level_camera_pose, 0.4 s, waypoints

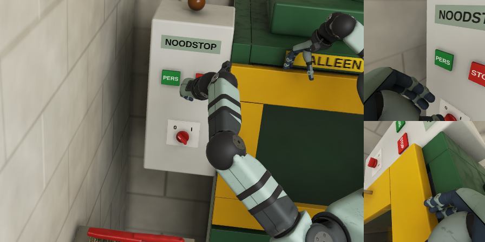R 407 667 1713, 0 100 0, -64 0 77, 81, tips 13 -10 103, 18 89 104, 3 90 105, -11 90 102. L 106 733 1646, 34 66 67, 87 4 -48, 18, tips 13 -23 105, 18 -54 106, 3 -54 105, -10 -54 102. Camera 2073, 3 45 89, 100 -8 0
R602667678500600500436500577081t500500500i500500500m500500500r500500500 L527683661534566567587504452018t500500500i500500500m500500500r500500500

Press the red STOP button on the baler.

L530689679534534588594497465003t501485496i500509497m500505498r500502500
